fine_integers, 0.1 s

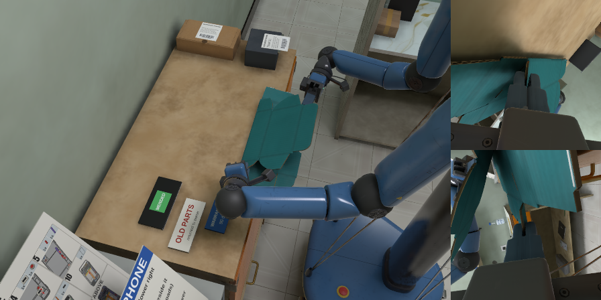R 382 -142 12, 20 95 -26, -1 -26 -96, 2. L 509 143 43, 5 -82 -57, 39 -50 77, 5. Base. Camera 379 818 1040, 16 -58 -80, -96 -27 1
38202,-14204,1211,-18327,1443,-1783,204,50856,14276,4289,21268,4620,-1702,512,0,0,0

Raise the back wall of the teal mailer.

38456,-14050,1386,-18264,1950,-1284,0,50962,14003,3601,20449,5856,-3238,34,-22,2,1
